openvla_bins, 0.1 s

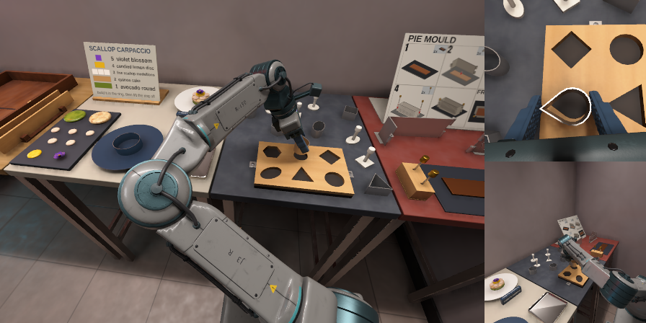R 178 -60 630, 53 60 60, -4 73 -69, 57. Base. Camera 485, 0 -69 -72

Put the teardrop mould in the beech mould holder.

129 130 129 128 132 131 109 128 128 128
